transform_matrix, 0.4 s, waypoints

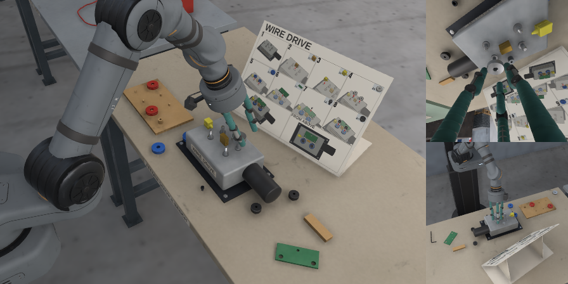R 671 41 128, 36 -9 -93, -23 95 -19, 46. Base. Camera 161 -584 877, 39 60 -70, 84 -54 2
matrix: -0.904 -0.233 0.359 0.671 -0.284 0.954 -0.093 0.041 -0.321 -0.186 -0.929 0.128; gripper: 0.046
base: 0.000 0.000 0.000

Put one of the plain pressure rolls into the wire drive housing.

matrix: -0.903 -0.233 0.360 0.670 -0.283 0.955 -0.093 0.041 -0.322 -0.186 -0.928 0.111; gripper: 0.037
